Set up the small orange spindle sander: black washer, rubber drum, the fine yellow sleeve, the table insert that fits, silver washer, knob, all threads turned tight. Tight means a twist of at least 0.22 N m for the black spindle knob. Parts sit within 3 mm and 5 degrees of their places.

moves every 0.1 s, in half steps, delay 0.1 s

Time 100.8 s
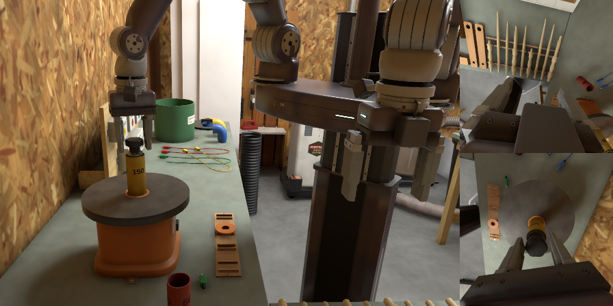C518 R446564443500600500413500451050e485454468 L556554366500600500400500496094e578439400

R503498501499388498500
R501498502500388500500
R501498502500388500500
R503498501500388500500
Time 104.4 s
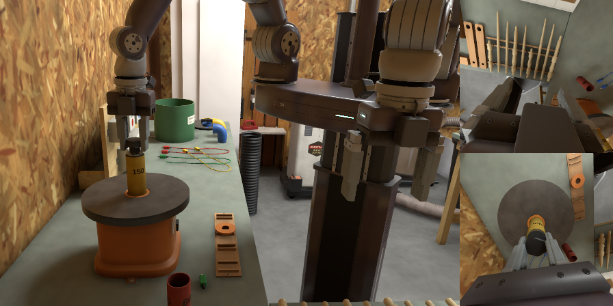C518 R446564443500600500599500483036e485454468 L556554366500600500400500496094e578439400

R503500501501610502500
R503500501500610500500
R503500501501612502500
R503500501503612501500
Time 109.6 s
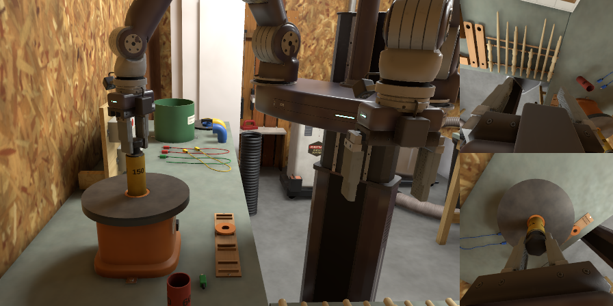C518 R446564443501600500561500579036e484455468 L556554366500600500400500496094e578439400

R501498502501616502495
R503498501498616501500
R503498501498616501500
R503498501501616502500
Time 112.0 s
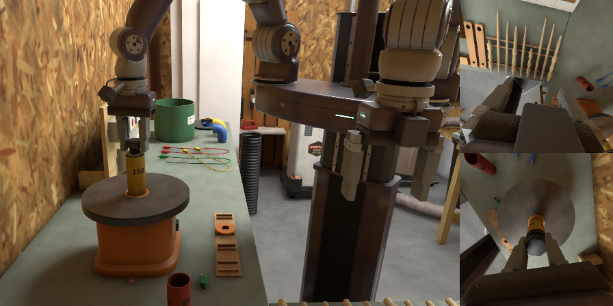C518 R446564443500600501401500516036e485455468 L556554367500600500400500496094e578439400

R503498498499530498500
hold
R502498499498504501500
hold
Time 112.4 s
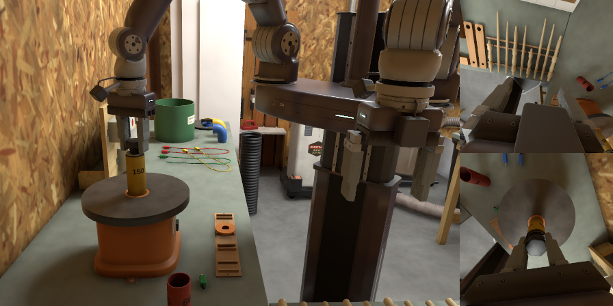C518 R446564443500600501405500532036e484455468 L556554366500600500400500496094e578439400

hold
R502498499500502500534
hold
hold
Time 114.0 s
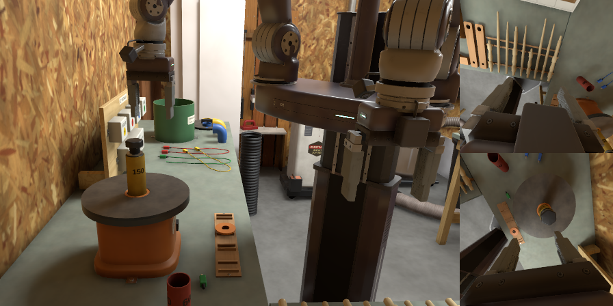C518 R458545450500600499400500508070e498441477 L556554366500600500400500496094e578439400

R566484546502468499500
R560486541502472499500
R542490529501480497500
R525494519501488497500
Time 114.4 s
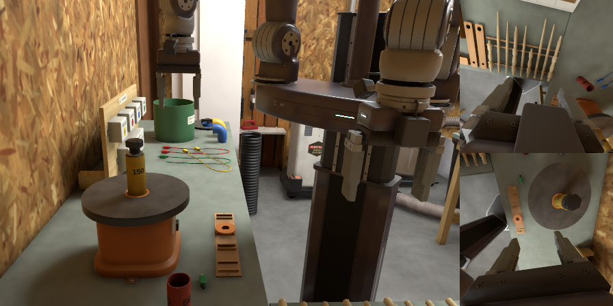C518 R472542460500600500401500484070e511434486 L556554366500600500400500496094e578439400

R512498511
R505500504500498500500
hold
hold
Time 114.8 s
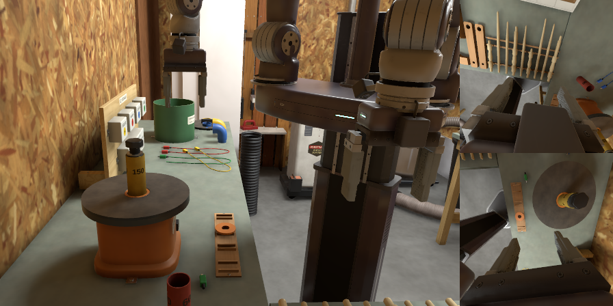C518 R473542461500600500402500482070e512433487 L556554366500600500400500496094e578439400

hold
hold
hold
hold
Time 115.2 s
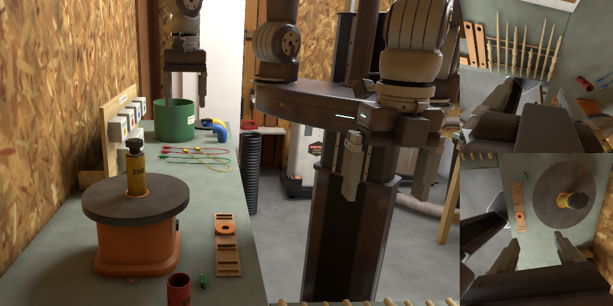C518 R473542461500600500402500482070e512433487 L556554366500600500400500496094e578439400

hold
hold
hold
hold
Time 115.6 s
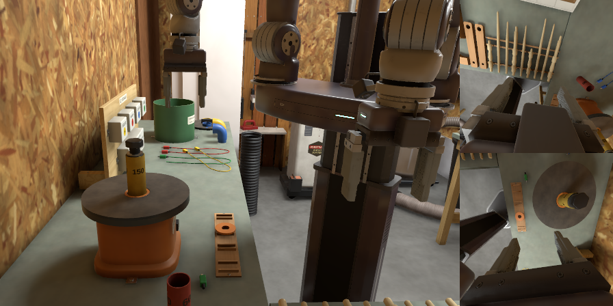C518 R473542461500600500402500482070e512433487 L556554366500600500400500496094e578439400

done
